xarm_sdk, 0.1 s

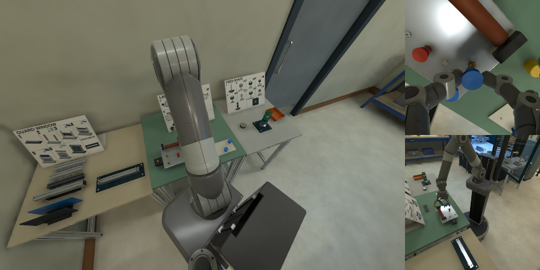R 418 -179 100, 0 -2 -100, 27 -96 2, 22, tips 0 -24 175, 30 99 175, 0 21 177, -30 95 176. Base. Head -45 53. Camera -8 103 885, 42 -43 -80, -71 -70 0
arm.set_servo_cartesian([418.4, -179.3, 99.8, 179.1, 0.0, 15.5])
arm.set_gripper_position(124)
arm.move_thumb(0.0, -24.2, 174.9)
arm.move_index(30.3, 98.6, 175.1)
arm.move_middle(0.0, 21.4, 177.1)
arm.move_ring(-30.3, 95.0, 176.0)
base.move(0.0, 0.0, 0.0)
head.move(-45.4, 53.0)

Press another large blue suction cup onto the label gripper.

arm.set_servo_cartesian([419.2, -177.7, 94.7, 176.0, 0.6, 15.5])
arm.set_gripper_position(43)
arm.move_thumb(0.0, -3.6, 166.3)
arm.move_index(30.3, 98.2, 175.3)
arm.move_middle(0.0, -10.9, 162.2)
arm.move_ring(-30.3, 94.9, 176.0)
